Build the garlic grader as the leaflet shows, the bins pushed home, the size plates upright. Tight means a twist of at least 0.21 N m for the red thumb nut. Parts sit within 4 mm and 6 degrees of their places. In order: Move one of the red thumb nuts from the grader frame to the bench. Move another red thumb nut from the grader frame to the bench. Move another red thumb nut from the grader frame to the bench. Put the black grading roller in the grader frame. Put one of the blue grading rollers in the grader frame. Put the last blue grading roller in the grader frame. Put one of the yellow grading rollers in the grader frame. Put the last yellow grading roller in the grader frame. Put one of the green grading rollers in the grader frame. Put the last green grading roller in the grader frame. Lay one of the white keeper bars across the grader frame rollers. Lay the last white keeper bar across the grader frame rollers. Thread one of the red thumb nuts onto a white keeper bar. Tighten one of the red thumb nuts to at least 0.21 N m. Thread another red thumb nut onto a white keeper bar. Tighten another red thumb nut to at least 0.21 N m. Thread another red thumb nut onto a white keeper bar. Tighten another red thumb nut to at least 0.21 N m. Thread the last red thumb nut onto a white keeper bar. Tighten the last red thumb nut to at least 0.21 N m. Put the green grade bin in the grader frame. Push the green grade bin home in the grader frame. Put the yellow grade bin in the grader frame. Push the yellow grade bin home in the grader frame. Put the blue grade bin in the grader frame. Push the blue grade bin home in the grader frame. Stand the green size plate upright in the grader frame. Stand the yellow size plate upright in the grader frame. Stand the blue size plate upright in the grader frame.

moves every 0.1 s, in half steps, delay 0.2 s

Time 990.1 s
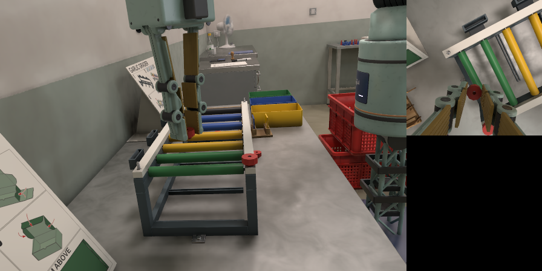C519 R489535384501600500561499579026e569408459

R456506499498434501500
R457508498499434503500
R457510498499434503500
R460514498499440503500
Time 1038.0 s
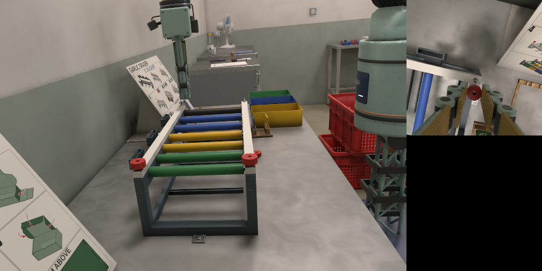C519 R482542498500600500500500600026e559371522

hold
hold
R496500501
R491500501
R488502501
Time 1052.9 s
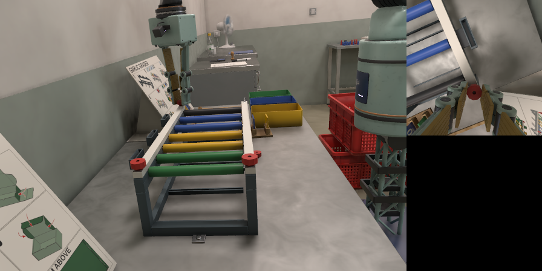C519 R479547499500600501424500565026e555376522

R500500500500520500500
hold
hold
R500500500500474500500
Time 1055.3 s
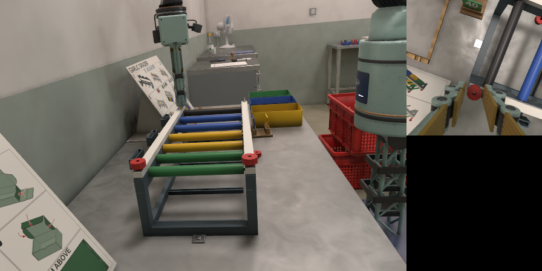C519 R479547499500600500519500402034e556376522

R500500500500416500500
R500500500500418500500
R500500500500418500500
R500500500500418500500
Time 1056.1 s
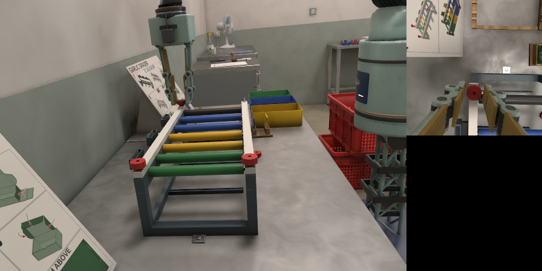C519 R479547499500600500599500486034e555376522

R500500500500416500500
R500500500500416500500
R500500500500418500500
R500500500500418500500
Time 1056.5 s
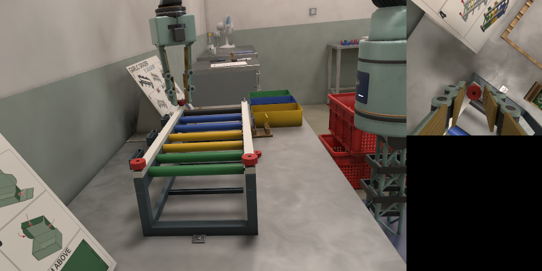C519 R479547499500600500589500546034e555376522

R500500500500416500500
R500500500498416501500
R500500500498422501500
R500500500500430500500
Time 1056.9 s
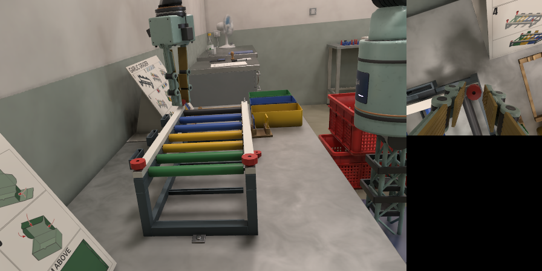C519 R479547499500600500546500589034e555376522

R500500500500450500500
R500500500500478500500
hold
hold
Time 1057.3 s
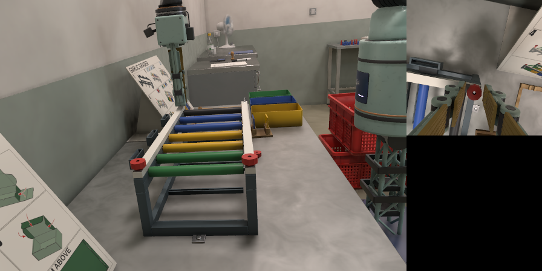C519 R479547499500600500503500600034e555376522

R500500500500500500479
hold
hold
hold
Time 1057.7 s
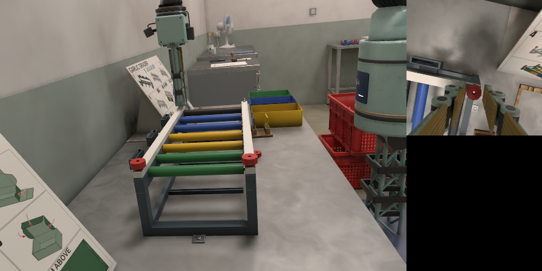C519 R479547499500600500503500600034e555376522

hold
hold
hold
R500500500500522500500
R500500500500556500500
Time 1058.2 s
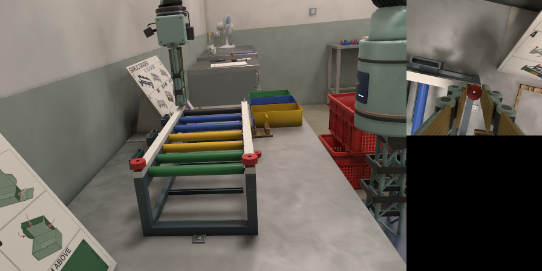C519 R479547498500600500503500600026e556376522

R500500500500578500500
R500500500500584500500
R500500500500582500500
R500500500500582500500
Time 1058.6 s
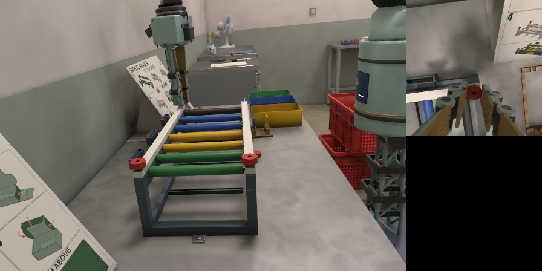C519 R479547498500600500544500590026e556376522

R500500500500584500500
R500500500500584500500
R500500500500582500500
R500500500500584500500
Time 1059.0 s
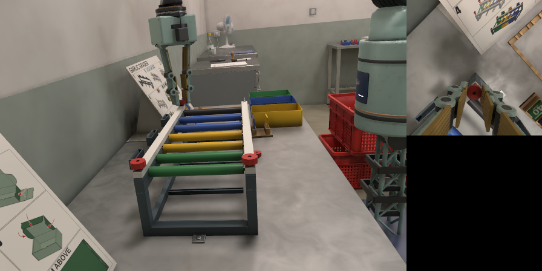C519 R479547498500600500588500548026e556376522

R500500500500584500500
R500500500500584500500
R500500500500582500500
R500500500500584500500
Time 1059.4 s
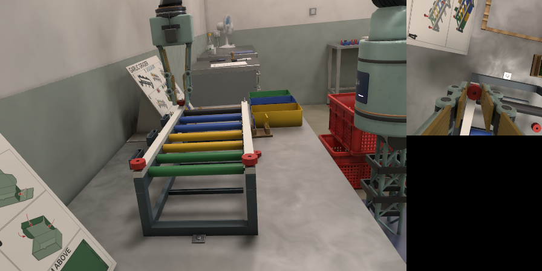C519 R478547498500600500599500488026e555376522

R500500500500584500500
R500500500500584500500
R500500500500582500500
R500500500500582500500
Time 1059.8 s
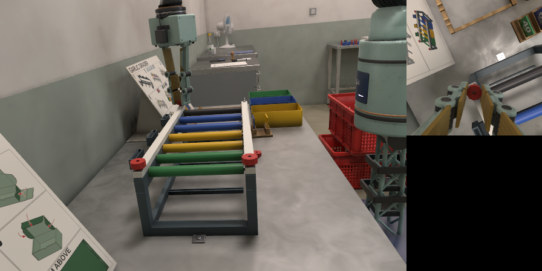C519 R478547498500600500574500432026e555376522

R500500500502584499500
R502500499502584499500
R502500499500584500500
R503500501501582502500
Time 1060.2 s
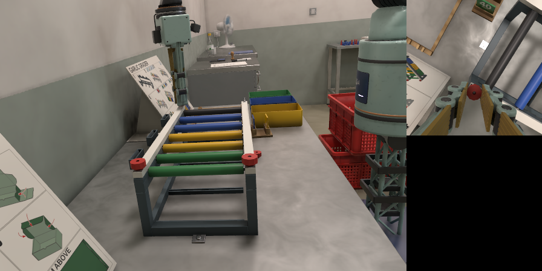C519 R478547498500600500521500402026e555376522

R500500500500582500500
R500500500499584498500
R500500500499584498500
R500500500500584500500
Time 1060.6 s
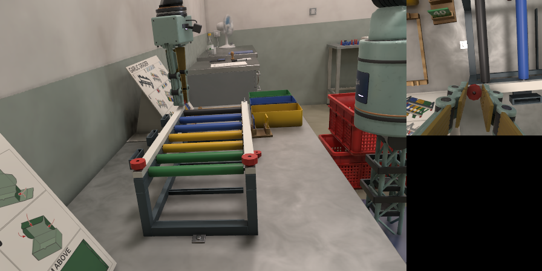C519 R478547498500600500461500408025e556376522

R500500500501582502500
R502500499500582500500
R502500499500584500500
R500500500500584500500
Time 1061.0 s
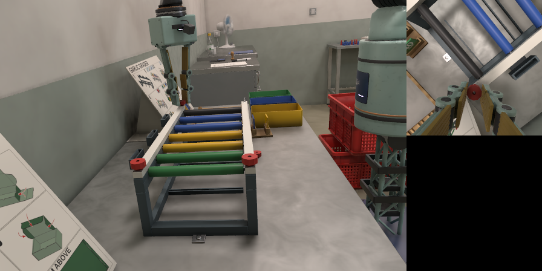C519 R478547498500600501415500448025e555376522

R500500500500584500500
R500500500498584501500
R500500500498584501500
R500500500500582500500
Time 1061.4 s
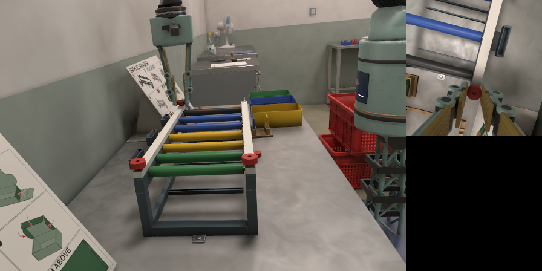C519 R478547498500600500400500508025e555376522

R500500500502582499500
R500500500500580500500
R502500499498574501500
R500500500498554501510
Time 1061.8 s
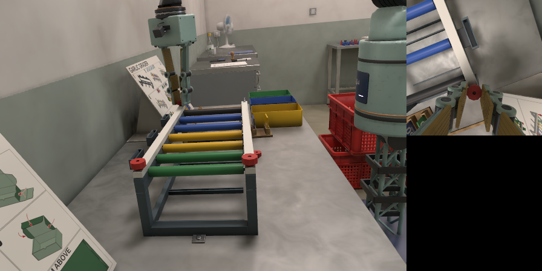C519 R478547498501600501423500564025e555376522

R500500500502526499509
hold
hold
R500500500500480500500
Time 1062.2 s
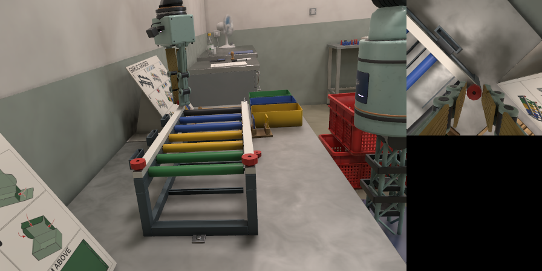C519 R479547498500600500447500585034e556376522

R500500500500448500500
R500500500499426498500
R500500500499418498500
R500500500500418500500
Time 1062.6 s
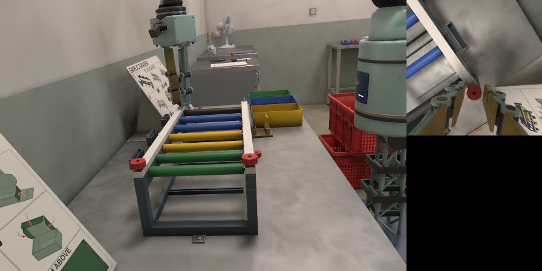C519 R479547498500600500428500569035e555376522

R502500499500418500500
R500500500500418500500
R500500500500420500500
R500500500500420500500
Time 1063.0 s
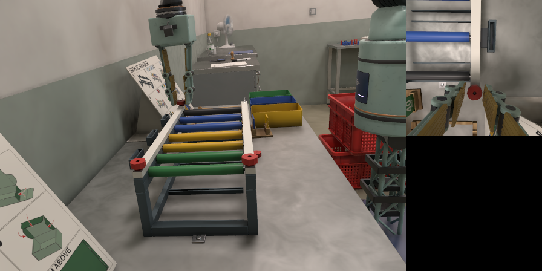C519 R479547498500600500401500516035e555376522

R500500500500418500500
R500500500500418500500
R500500500500418500500
R500500500500418500500
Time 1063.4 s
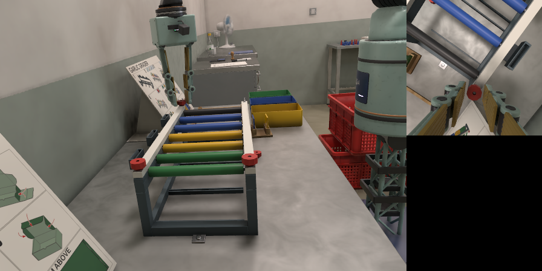C519 R479547498500600500410500457035e555376522

R500500500499418498500
R500500500499420498500
R500500500500420500500
R500500500500418500500
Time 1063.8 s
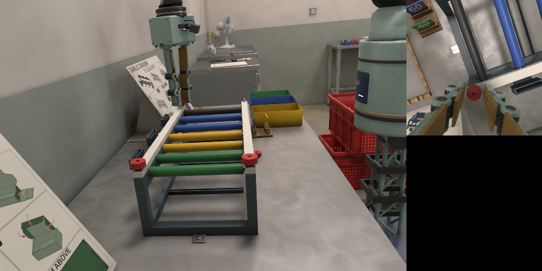C519 R479547498500600500451500413035e555376522

R500500500500418500500
R501500502500418500500
R500500500500418500500
R500498500500418500500
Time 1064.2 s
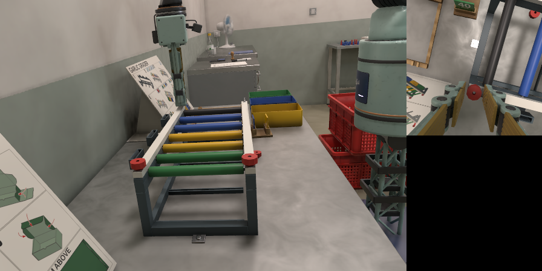C519 R479547498500600500509500400035e555376522

R500500500500420500500
R500500500500420500500
R500500500500418500500
R500500500500418500500
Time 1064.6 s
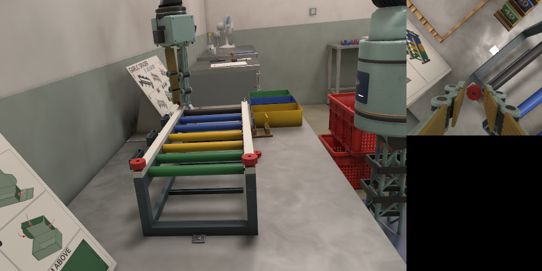C519 R479547498500600500564500423035e555376522

R500500500500418500500
R500500500500418500500
R500500500500418500500
R500500500500420500500
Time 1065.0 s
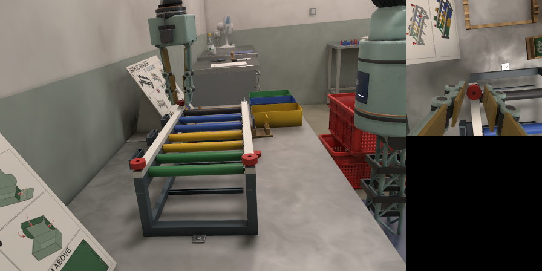C519 R479547498500600500597500474035e555376522

R500500500500420500500
R500500500500418500500
R500500500500418500500
R500500500500420500500
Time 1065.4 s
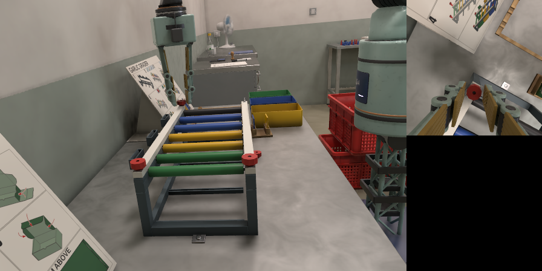C519 R479547498500600500594500534035e555376522

R500500500500432500500
R500500500500446500500
R500500500500470500500
hold
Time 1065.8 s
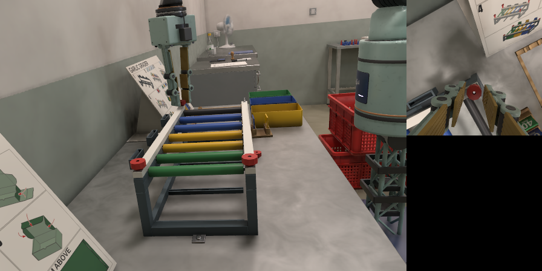C519 R479547498500600500563500578035e555376522

hold
R500500500500502500479
hold
hold
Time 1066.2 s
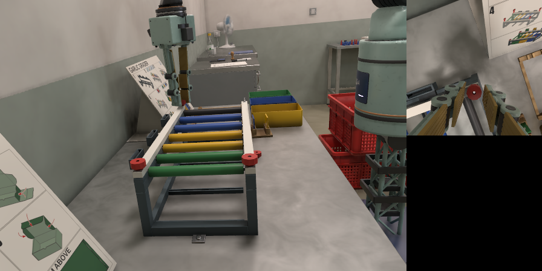C519 R479547498500600500556500583035e555376522

hold
hold
R500500500500520500500
R500500500500554500500
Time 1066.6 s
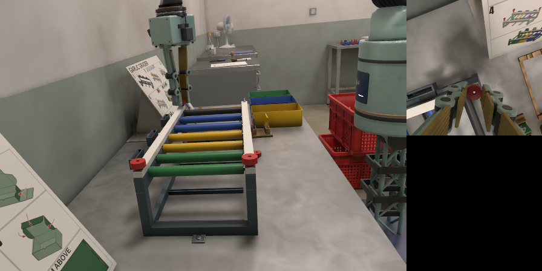C519 R479547498500600500557500582026e555376522

R500500500500576500500
R500500500500582500500
R500500500500580500500
R501500502500580500500
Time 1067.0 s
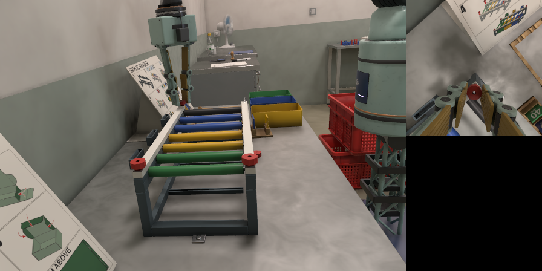C519 R479547498500600500585500553026e555376522

R501500502500582500500
R501500502500582500500
R500500500500582500500
R500500500500582500500
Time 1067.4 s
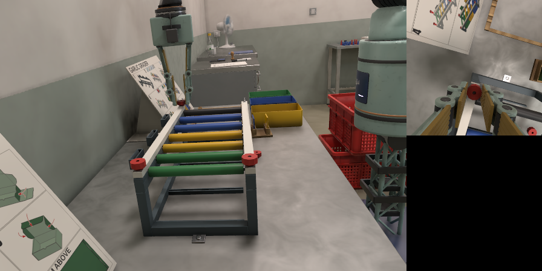C519 R478547498500600500600500496026e555376522

R501500502501582502500
R501500502501582502500
R503500501500580500500
R500500500500582500500
